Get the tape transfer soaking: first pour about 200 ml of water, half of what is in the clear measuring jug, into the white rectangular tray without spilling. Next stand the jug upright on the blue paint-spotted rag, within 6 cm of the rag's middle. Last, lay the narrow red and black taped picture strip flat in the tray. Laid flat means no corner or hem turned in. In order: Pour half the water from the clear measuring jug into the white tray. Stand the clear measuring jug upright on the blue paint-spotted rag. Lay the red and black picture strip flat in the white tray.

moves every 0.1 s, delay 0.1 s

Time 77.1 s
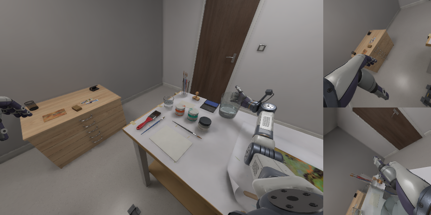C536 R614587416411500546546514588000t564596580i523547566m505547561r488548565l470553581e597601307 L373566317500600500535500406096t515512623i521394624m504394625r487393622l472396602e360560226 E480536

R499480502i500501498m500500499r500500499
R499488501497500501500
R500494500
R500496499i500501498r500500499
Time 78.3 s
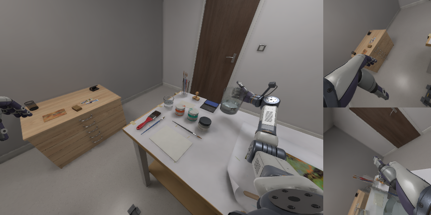C536 R614583416411500546546516587000t564596580i523545564m505546559r488549563l470553581e598599307 L373566317500600500535500406096t515512623i521394624m504394625r487393622l472396602e360560226 E480536

Ri500501498
R500499499
hold
R500497499m500501499 L500498499
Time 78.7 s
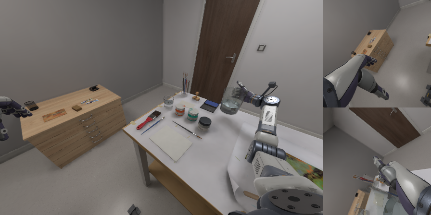C536 R614583416411500546546516587000t564596580i522545564m505546559r488549563l470553581e598599307 L373566317500600500535500406096t515512623i521394624m504394625r487393622l472396602e360560226 E480536

R500492499e502493499 L500494499e500494500
R500485499498500500500e502485499 L499487499e500486500
R500477499i500502498m500500499e501478500 L499480499e500480500
R499473499e501476500 L499474499e500477502
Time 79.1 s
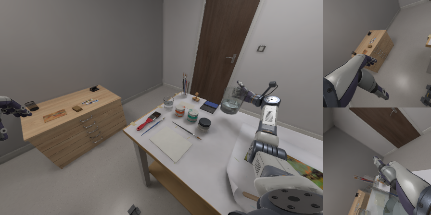C536 R614582416411500546546517587000t564596580i522544564m505546559r488549563l470553581e599599307 L373565317500600500535500406096t515512623i521394624m504394625r487393622l472396602e360560226 E480536

R499471499e502475500 L500472499e500476503
R500474500e502475500 L500475499e500476501
R500476500e501477500 L500478499e500478500
R500479500e501479500 L499481499e500480500
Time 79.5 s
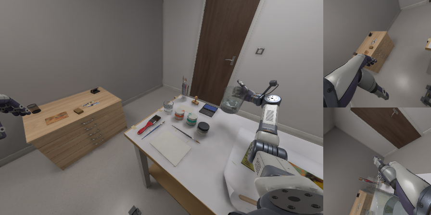C536 R614581416411500546546517587000t564596580i522544564m505546559r488549563l470553581e599599307 L373564317500600500535500406096t515512623i521394624m504394625r487393622l472396602e360560226 E480536

R499480499e501480499 L499482499e500481500
R499479499e501479499 L500481499e500480500
R499478499e500478500 L500479499e500479500
R500477499e501477500 L500478499e500478500
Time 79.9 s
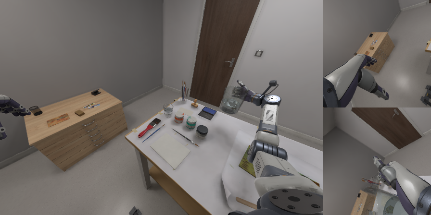C536 R614581416411500546546517587000t564596580i522544564m505546559r488549563l470553581e599599307 L373564317500600500535500406096t515512623i521394624m504394625r487393622l472396602e360560226 E480536

R500477499e501477500 L499479500e500478500
R500477499e501477500 L499479500e500478500
R500477500e501477500 L499479499e500478500
R500480500e501479499 L500481499e500480499
